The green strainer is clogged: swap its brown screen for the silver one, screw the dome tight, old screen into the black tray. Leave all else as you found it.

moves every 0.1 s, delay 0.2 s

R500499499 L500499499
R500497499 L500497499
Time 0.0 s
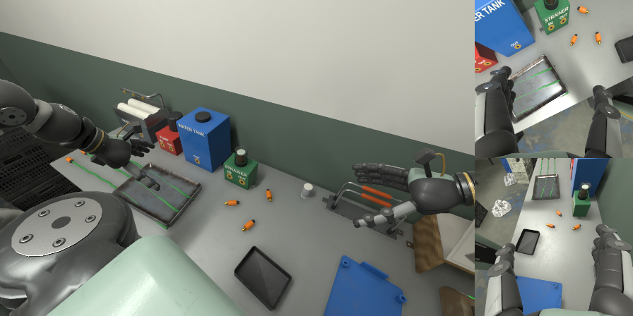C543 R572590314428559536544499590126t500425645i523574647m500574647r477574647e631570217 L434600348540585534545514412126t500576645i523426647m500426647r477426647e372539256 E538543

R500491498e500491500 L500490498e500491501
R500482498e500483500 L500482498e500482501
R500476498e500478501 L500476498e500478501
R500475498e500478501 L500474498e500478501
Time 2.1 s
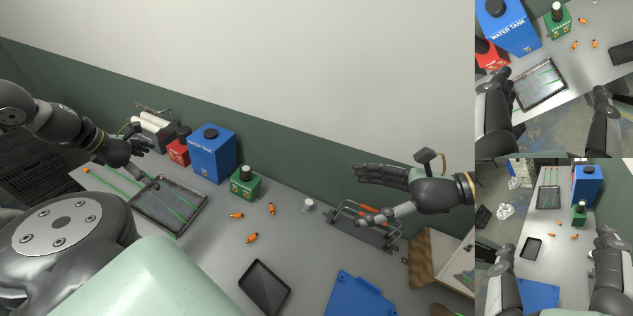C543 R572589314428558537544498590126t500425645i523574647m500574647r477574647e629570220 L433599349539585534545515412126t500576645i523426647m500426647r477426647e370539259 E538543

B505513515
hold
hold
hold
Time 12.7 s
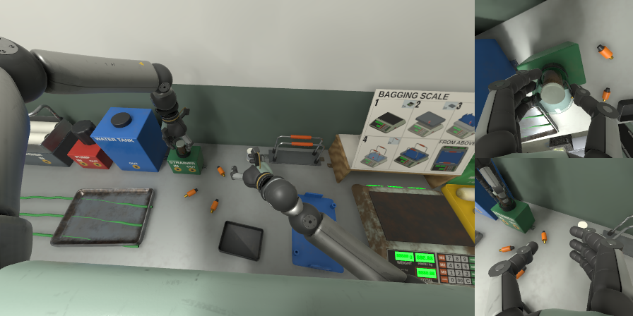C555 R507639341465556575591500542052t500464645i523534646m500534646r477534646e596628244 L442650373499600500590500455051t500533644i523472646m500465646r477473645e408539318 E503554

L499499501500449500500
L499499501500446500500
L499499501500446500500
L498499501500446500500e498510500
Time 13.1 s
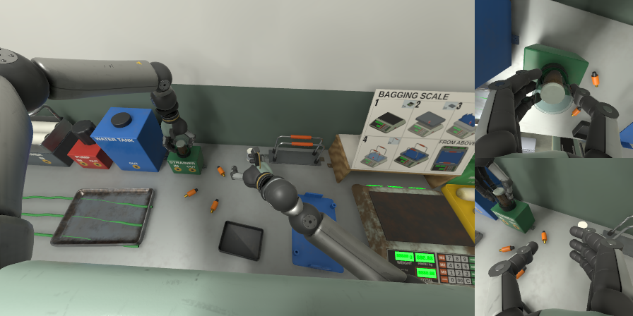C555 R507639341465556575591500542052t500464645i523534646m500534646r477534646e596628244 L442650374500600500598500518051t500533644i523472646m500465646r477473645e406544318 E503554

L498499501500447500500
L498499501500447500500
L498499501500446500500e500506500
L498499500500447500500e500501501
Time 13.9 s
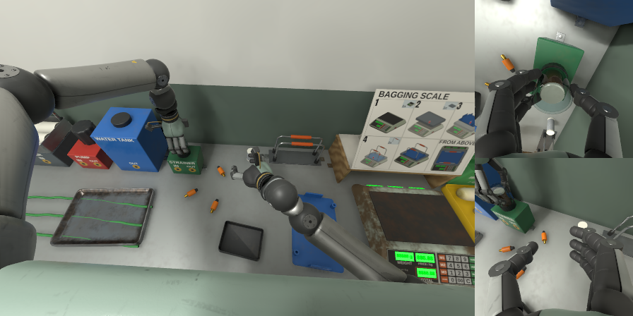C555 R507639341465556575591500542052t500464645i523534646m500534646r477534646e596629244 L442650374501600499489501599051t500533644i523472646m500464646r477473646e404550317 E503554

Re499501500 L498499499500447500500e501500500
L499499499500446501500
L499499499500446501500e501501501
L499499499500447500500e500499501
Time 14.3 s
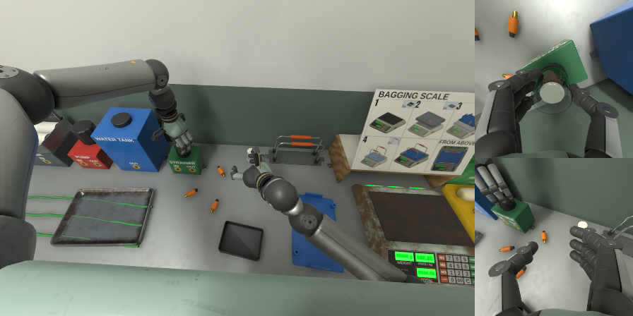C555 R507639341465556575591500542052t500464645i523534646m500534646r477534646e596629244 L441650374501600499421501561051t500532644i523472646m500464646r477473646e404550317 E503554

L499499499500447500500e500499501
L499499499500446500500e501499500
Re500499500 L500499499500446501500e502499501
L500499499500446501500e502501502
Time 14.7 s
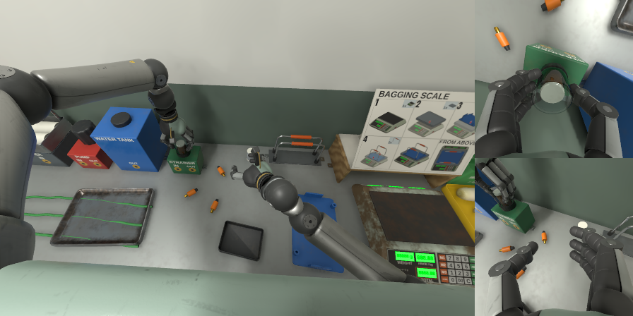C555 R507638341465556575591500542052t500464645i523534646m500534646r477534646e595629244 L441649374501600500403501476051t500533644i523472646m500464646r477473646e403550317 E503554

L500499500500446500500e502500501
L500499500500446500500
Re499500500 L500499500500447500500t500480495i500509498m500517497r500508498e502502501
L500499500500446500500t500493499i500503500m500506500r500503500
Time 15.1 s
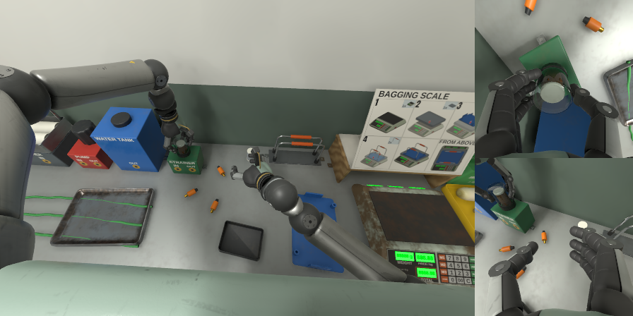C555 R507639341465556575591500542052t500464645i523534646m500534646r477534646e596629244 L441649373500600500450500414051t500533644i523472646m500464646r477473646e403550317 E503554

L500499500500450501500t500501500i500499500m500499500r500499500
L500499500500468500500
Li500499500m500499500r500499500
L500499499500498500500t500499500i500498500m500499500r500498500
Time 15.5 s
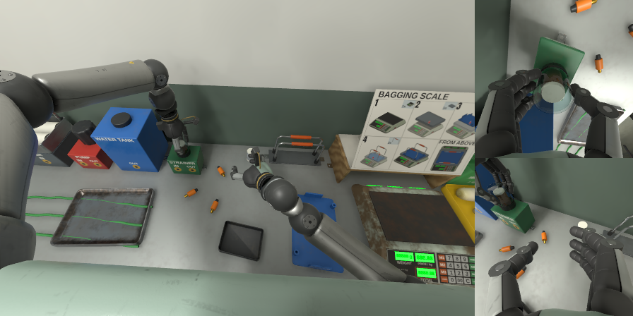C555 R507639341465556575591500542052t500464645i523534646m500534646r477534646e595629244 L442649373500600500516500401052t500534645i523472646m500464647r477473646e402552317 E503554

L500499499t500501500i500496500m500497500r500496500
Lt500504500i500491500m500495500r500492500
L500499500500511500500t500505500r500492501e504494503
L500499499500533500500m500498500r500493501
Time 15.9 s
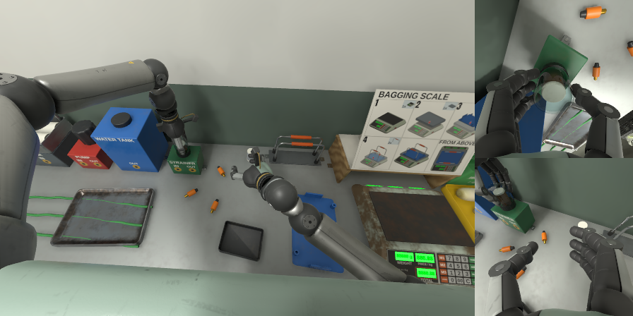C555 R507639341465556575591500542052t500464645i523534646m500534646r477534646e596629244 L441649373500600500535500406057t500537645i523469646m500462647r477470646e402553316 E503554

L501499499500549500500t500502500i500498500m500501500
L501499499500554500500t500500501m500502500
L501499499500554500500t500499500m500503500e506488503
L500499499501555500500
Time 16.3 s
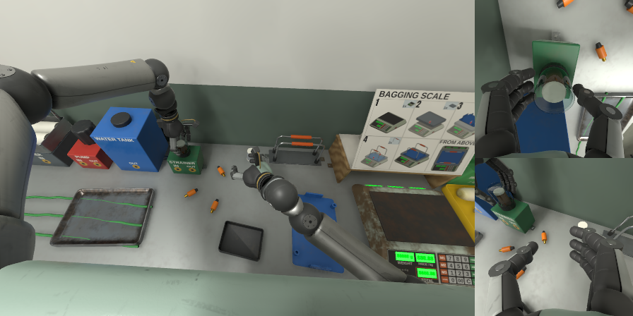C555 R507639341465556575591500542052t500464645i523534646m500534646r477534646e596629244 L442649373500600500482500402063t500540645i523462646m500459647r477463647e403550317 E503554

L500499499500555500500
L500499499500555500500
L501498500500554499500e507488502
L500499499500555500500e506493502
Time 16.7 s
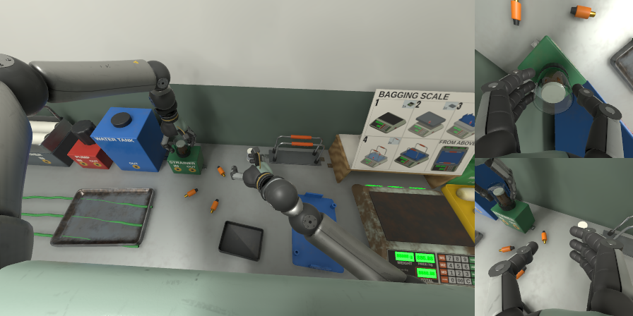C555 R507639341465556575591500542052t500464645i523534646m500534646r477534646e596629244 L442649374500600500415500447060t500540645i523462646m500462647r477462647e405545317 E503554

L500499499501555500500
L500500498500555500500e502501501
L500499498500555500500e502502501
L500499499500555500500e502501501
